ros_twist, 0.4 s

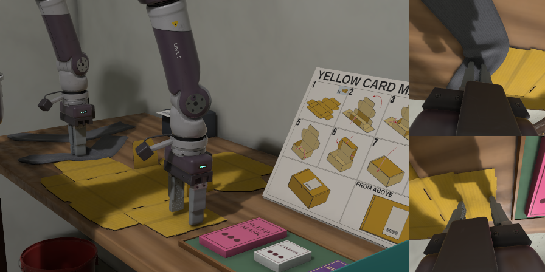R 456 -190 23, -1 8 -100, 1 -100 -8, 57. L 465 331 22, 0 0 -100, 0 -100 0, 16. Base. Camera -161 -1139 475, 55 79 -26, 82 -57 -1

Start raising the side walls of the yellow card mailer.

right_twist: {linear: {x: -0.002, y: 0.000, z: -0.018}, angular: {x: -0.01, y: 0.00, z: 0.00}}
right_gripper: {position: 0.057}
left_twist: {linear: {x: -0.003, y: 0.001, z: -0.017}, angular: {x: 0.01, y: 0.00, z: 0.00}}
left_gripper: {position: 0.016}
cmd_vel: {linear: {x: 0.000, y: 0.000}, angular: {z: 0.000}}
